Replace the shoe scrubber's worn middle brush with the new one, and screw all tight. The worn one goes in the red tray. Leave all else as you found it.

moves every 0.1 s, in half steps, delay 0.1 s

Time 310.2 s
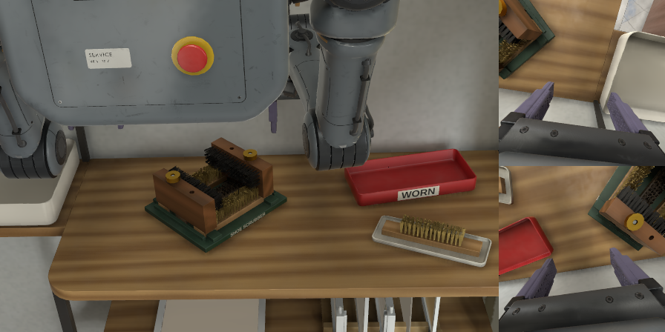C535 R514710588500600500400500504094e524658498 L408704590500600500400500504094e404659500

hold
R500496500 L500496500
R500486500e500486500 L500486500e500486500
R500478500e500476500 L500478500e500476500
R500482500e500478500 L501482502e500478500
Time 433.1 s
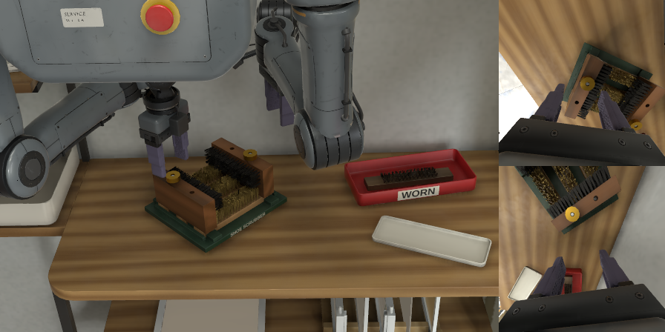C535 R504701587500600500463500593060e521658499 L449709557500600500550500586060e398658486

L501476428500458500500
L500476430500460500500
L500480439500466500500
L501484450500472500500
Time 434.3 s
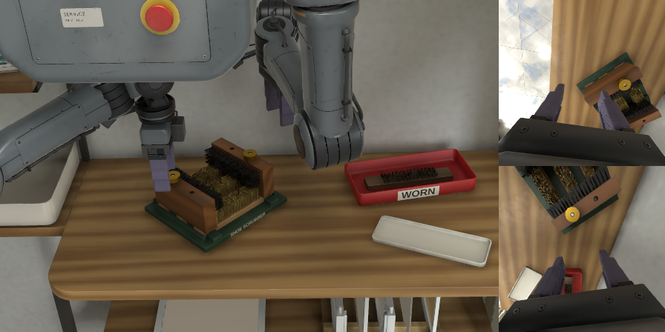C535 R504701587500600500463500593060e521658499 L449701535500600500504500600060e385655474

hold
hold
hold
hold
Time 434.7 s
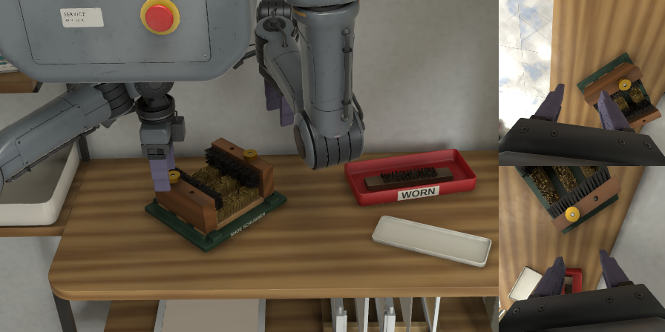C535 R504701586500600500463500593060e521658499 L449701535500600500504500600060e385655474

hold
hold
hold
hold
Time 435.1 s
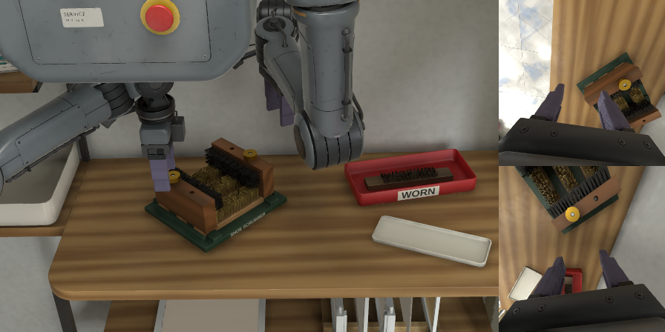C535 R504701586500600500463500593060e521658499 L449701535500600500504500600060e385655474

done
